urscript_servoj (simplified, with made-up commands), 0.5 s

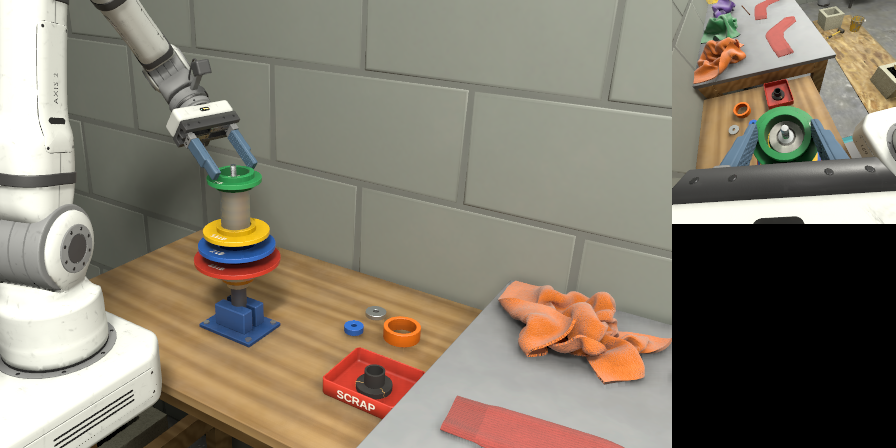R joints -18 6 126 -44 82 -41, 387 -54 308, -14 -78 -61, -98 18 0, 66. Torso joints 402. Camera -396 -773 643, 77 50 -38, 55 -83 2
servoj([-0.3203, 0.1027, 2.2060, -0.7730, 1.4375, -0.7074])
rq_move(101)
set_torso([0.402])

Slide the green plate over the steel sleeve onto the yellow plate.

servoj([-0.3189, 0.1292, 2.2229, -0.7795, 1.4080, -0.6773])
rq_move(124)
